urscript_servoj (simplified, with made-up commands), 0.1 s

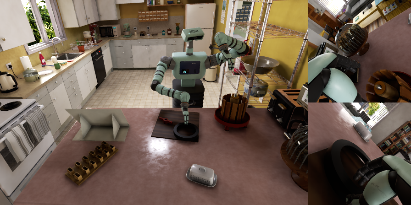R joints 63 30 -65 82 43 -82 99, 596 -67 44, 22 -2 -98, 97 -6 22, 27, tips 12 20 104, 20 60 105, 5 59 105. L joints 112 61 -65 91 134 -140 132, 486 202 440, -1 0 -100, -88 -48 1, 81, tips 13 11 103, 20 -89 104, 5 -89 105. Torso joints 319. Base. Camera 1739 -191 879, -86 -8 -50, -7 100 -5
right: servoj([1.1067, 0.5190, -1.1293, 1.4366, 0.7492, -1.4304, 1.7225])
right: rq_move(170)
right: set_thumb([0.012, 0.020, 0.104])
right: set_index([0.020, 0.060, 0.105])
right: set_middle([0.005, 0.059, 0.105])
left: servoj([1.9596, 1.0600, -1.1294, 1.5937, 2.3317, -2.4479, 2.2965])
left: rq_move(0)
left: set_thumb([0.013, 0.011, 0.103])
left: set_index([0.020, -0.089, 0.104])
left: set_middle([0.005, -0.089, 0.105])
set_torso([0.319])
set_base([0.000, 0.000, 0.0000])

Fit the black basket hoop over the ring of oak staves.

right: servoj([1.1006, 0.5091, -1.1566, 1.4080, 0.7257, -1.3967, 1.7385])
right: rq_move(156)
right: set_thumb([0.012, 0.017, 0.104])
right: set_index([0.020, 0.062, 0.105])
right: set_middle([0.005, 0.061, 0.105])
left: servoj([1.9591, 1.0603, -1.1293, 1.5946, 2.3317, -2.4474, 2.2969])
left: set_thumb([0.013, 0.010, 0.104])
